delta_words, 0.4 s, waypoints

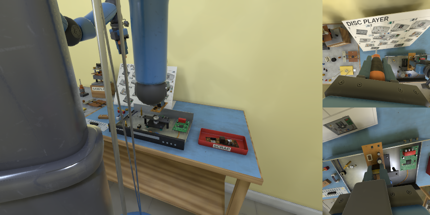R -5 327 748, 1 100 0, 93 -1 -36, 21. L -223 77 924, 8 97 23, 84 6 -54, 29. Base. Camera 436, 0 43 90, 100 -1 0

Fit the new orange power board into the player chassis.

R left 139 down 16 near 33 tipaway 0 close 4 L right 0 close 29 B500500500
